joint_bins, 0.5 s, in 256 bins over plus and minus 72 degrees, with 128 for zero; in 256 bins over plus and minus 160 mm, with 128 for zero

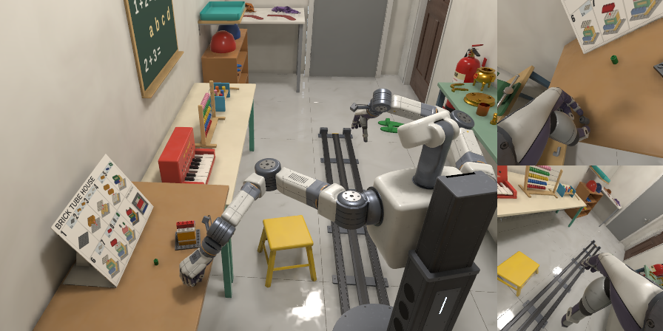R joints 101 22 -74 98 -114 99 -109, 564 -26 234, 0 0 -100, 100 0 0, 96, tips 15 -12 123, 21 106 124, 4 106 125, -13 107 122, -28 104 102. L joints 85 33 97 110 -58 -60 -48, 91 738 21, 0 0 -100, 23 -97 0, 12, tips 15 -28 124, 15 -66 125, 6 -43 74, -10 -40 66, -22 -39 60. Torso joints 498. Base. Camera -811 693 1076, 82 -14 -56, -18 -98 -2

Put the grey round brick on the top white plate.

128 128 128 128 128 128 128 255 128 128 128 128 128 128 128 128 128 128 128 128 128 128 128 128 128 128 128 128 128 128 3 127 124 128 128 133 128 128 128 128 128 128 128 128 128 128 128 128 128 128
